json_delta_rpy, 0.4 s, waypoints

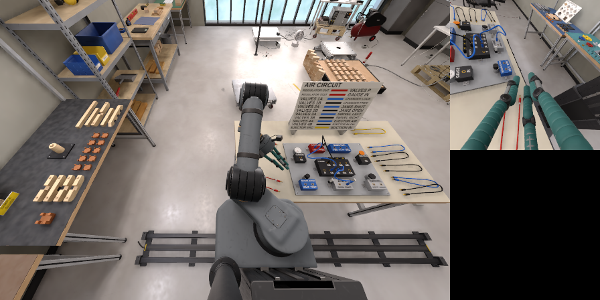R 369 -150 250, -45 -72 -53, -67 -13 73, 24. Base. Head 0 57. Camera 10 169 969, 54 0 -84, 0 -100 0

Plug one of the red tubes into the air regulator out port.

{"arm": {"position": {"x": -50.1, "y": 4.1, "z": -13.8}, "rotation": {"roll": 6.9, "pitch": 17.5, "yaw": 18.2}}, "base": {"forward": 0.0, "left": -0.2, "turn_left": 0.0}}
